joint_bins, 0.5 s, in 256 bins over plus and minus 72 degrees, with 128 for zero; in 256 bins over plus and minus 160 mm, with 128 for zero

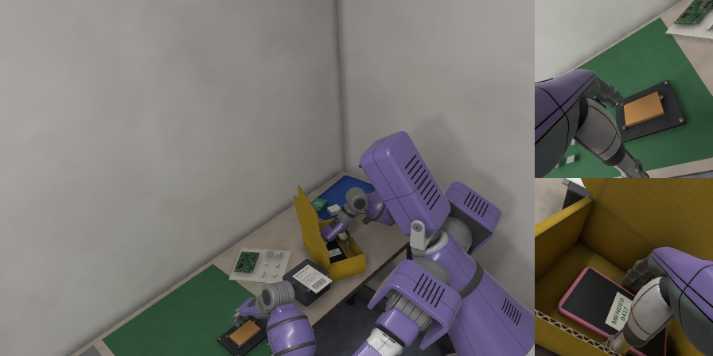R joints 62 40 -22 115 63 -84 -12, 498 -158 25, 0 0 -100, 63 77 0, 84, tips 14 -2 125, 21 96 126, 4 97 125, -12 97 122. L joints 60 60 -8 124 55 -92 33, 492 310 115, 0 0 -100, -100 0 0, 96, tips 15 12 123, 21 -106 124, 4 -106 125, -13 -107 122. Torso joints 345. Base. Camera -221 1036 1291, 53 -65 -55, -82 -56 -13

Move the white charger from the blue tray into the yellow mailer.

145 129 131 130 136 113 141 153 128 135 128 128 121 128 128 120 128 128 120 128 128 128 128 128 128 128 128 255 128 128 128 128 128 128 128 128 128 128 128 128 128 128 128 128
